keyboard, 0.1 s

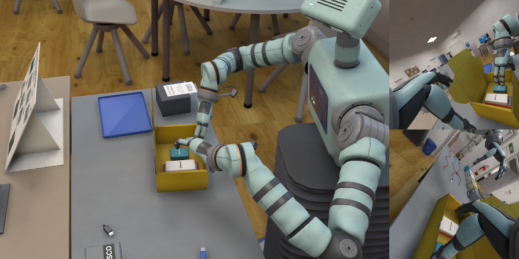R 22 915 1146, -14 99 2, -25 -2 -97, 81, tips 14 -13 102, 18 91 103, 3 92 104. L 4 804 917, -18 87 46, 78 41 -47, 81, tips 13 15 101, 18 -94 102, 3 -94 103. Base. Camera 1025, 0 61 79, 100 0 0

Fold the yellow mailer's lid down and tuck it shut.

L> a11 r9 w17 i2 e3 j2
